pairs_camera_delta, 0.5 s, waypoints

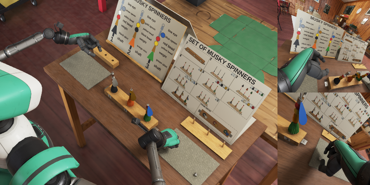R 109 218 1268, 0 60 80, 77 -50 38, 10, tips 18 29 106, 17 65 108, 6 43 74, -10 40 66, -21 39 60. L -195 -187 1398, 67 73 8, -62 62 -47, 14, tips 15 -27 124, 15 -68 126, 6 -43 74, -10 -40 66, -21 -39 60. Base. Camera 1181, 1 -60 -80

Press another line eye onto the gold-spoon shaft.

R: position x=+3 y=+22 z=+28 grip=+1 thumb thumb_x=+0 thumb_y=+0 thumb_z=+0 index index_x=+0 index_y=+0 index_z=+0 middle middle_x=+0 middle_y=+0 middle_z=+0 little little_x=+0 little_y=+0 little_z=+0 | L: position x=+0 y=+0 z=+0 grip=-1 thumb thumb_x=+0 thumb_y=+0 thumb_z=+0 index index_x=+0 index_y=+1 index_z=+0 middle middle_x=+0 middle_y=+0 middle_z=+0 ring ring_x=+0 ring_y=+0 ring_z=+0 little little_x=+0 little_y=+0 little_z=+0 | base forward=+0 left=+0 turn_left=+0.0
